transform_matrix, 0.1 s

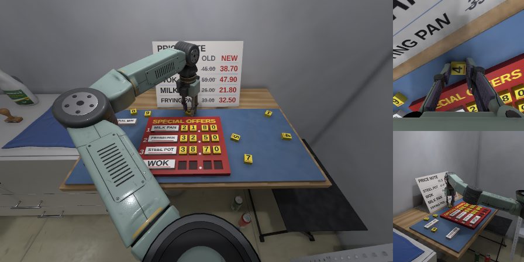R 779 80 38, 1 -1 -100, -39 -92 0, 31. Base. Head 4 46. Camera 236 6 460, 69 5 -72, 8 -100 0
matrix: 0.919 -0.393 0.008 0.779 -0.393 -0.919 -0.007 0.080 0.010 0.003 -1.000 0.038; gripper: 0.031
base: 0.000 0.000 0.000
head: 0.076 0.800

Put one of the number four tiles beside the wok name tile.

matrix: 0.919 -0.393 0.008 0.779 -0.393 -0.919 -0.007 0.080 0.010 0.003 -1.000 0.049; gripper: 0.001
